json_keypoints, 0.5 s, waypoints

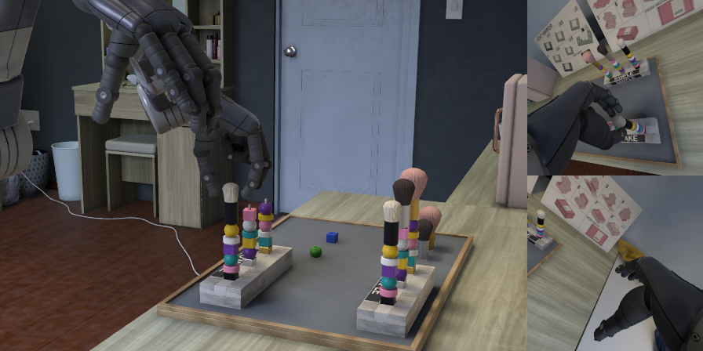R 460 -245 1097, 0 0 -100, 100 0 0, 96, tips 15 -12 123, 21 106 124, 4 106 125, -13 107 122, -28 104 102. L 418 16 966, 0 0 -100, -92 -40 0, 26, tips 15 -26 124, 24 -67 126, 6 -67 126, -10 -40 66, -22 -39 59. Base. Camera 822 -856 1198, -37 90 -22, 92 38 1
{"right": {"points": [460.7, -245.3, 1217.4, 402.4, -245.5, 1097.6, 518.4, -245.5, 1097.3], "thumb": [14.9, -12.0, 123.1], "index": [21.1, 105.6, 124.2], "middle": [3.9, 106.3, 125.3], "ring": [-12.5, 106.7, 121.6], "little": [-28.2, 104.3, 102.2]}, "left": {"points": [417.3, 16.0, 1086.4, 396.9, 6.6, 966.3, 438.9, 24.6, 966.5], "thumb": [15.1, -26.3, 124.4], "index": [24.1, -67.0, 125.7], "middle": [6.3, -67.1, 125.7], "ring": [-10.0, -40.2, 65.9], "little": [-21.5, -38.9, 59.4]}, "base": [0.0, 0.0, 0.000]}

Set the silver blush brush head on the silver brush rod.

{"right": {"points": [460.0, -244.9, 1217.8, 401.7, -245.0, 1097.9, 517.7, -245.0, 1097.6]}, "left": {"points": [417.1, 15.5, 1086.3, 401.4, 9.0, 966.3, 433.3, 22.7, 966.4], "thumb": [15.1, -30.9, 124.4], "index": [24.1, -60.6, 125.7], "middle": [6.3, -60.6, 125.8], "ring": [-10.0, -40.2, 65.8], "little": [-20.7, -39.0, 58.9]}, "base": [-0.1, 0.0, 0.000]}
